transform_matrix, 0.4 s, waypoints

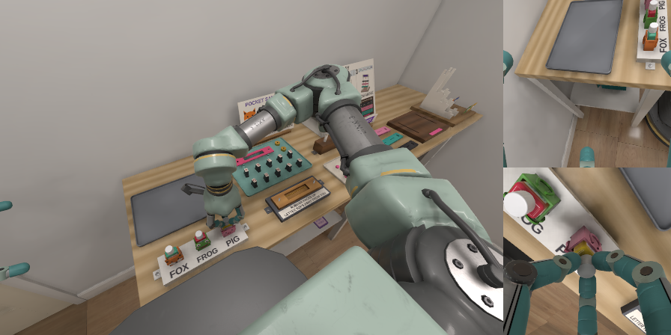R 364 -117 90, 0 0 -100, 31 -95 0, 14, tips 0 -15 146, 13 6 147, -12 8 146. L 450 284 213, 28 -77 -57, -86 -47 21, 142, tips 0 82 147, 71 -41 147, -71 -41 147. Base. Camera 94 -40 579, 60 -36 -72, -51 -86 0
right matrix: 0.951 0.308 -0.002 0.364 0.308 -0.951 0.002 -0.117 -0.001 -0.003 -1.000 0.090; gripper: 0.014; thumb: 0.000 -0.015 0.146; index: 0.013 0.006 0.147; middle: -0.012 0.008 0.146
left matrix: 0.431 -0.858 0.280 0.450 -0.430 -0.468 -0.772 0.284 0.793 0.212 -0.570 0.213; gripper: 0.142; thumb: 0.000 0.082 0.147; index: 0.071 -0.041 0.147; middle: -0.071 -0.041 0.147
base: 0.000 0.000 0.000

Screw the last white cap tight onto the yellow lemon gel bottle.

right matrix: 0.726 -0.688 0.000 0.363 -0.688 -0.726 0.001 -0.116 -0.001 -0.001 -1.000 0.088; gripper: 0.000; thumb: 0.000 0.001 0.138; index: -0.008 -0.004 0.133; middle: 0.005 -0.004 0.134
left matrix: 0.431 -0.858 0.280 0.450 -0.430 -0.468 -0.772 0.284 0.793 0.212 -0.571 0.213
